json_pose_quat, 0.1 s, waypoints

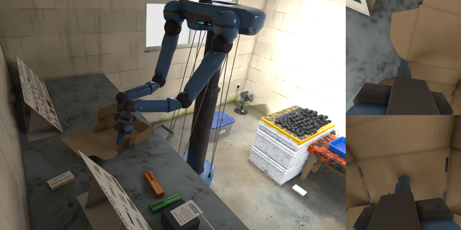R 526 -89 857, 13 21 -97, 26 -95 -17, 0. L 624 76 920, 33 7 -94, 21 -98 0, 0. Base. Camera 1039 1020 1739, -55 -66 -52, -79 60 8
{"right": {"position": [0.526, -0.089, 0.857], "rotation": [0.096, -0.984, -0.126, -0.078], "gripper": 0.000}, "left": {"position": [0.624, 0.076, 0.920], "rotation": [0.017, -0.980, -0.106, -0.169], "gripper": 0.000}, "base": [0.000, 0.000, 0.000]}

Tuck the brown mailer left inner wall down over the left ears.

{"right": {"position": [0.526, -0.089, 0.843], "rotation": [0.096, -0.985, -0.127, -0.073], "gripper": 0.005}, "left": {"position": [0.601, 0.070, 0.921], "rotation": [0.018, -0.982, -0.105, -0.154]}, "base": [0.000, 0.000, 0.001]}
